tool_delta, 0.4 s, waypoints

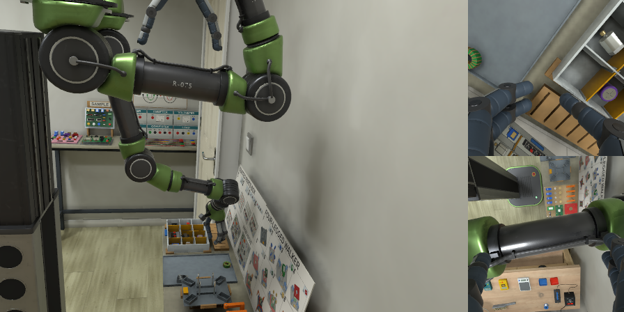R -106 7 772, 0 100 0, 98 0 19, 126, tips 0 -75 146, 12 74 147, -12 74 147. L -21 762 1324, 1 100 -1, -68 2 73, 31, tips 0 25 146, 12 -23 147, -12 -23 147. Base. Camera 1625, 2 30 95, 100 -8 0

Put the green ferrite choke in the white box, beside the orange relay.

R500500500500500500500 L523403503499500583503t500501500i500499500m500499500 B500500500
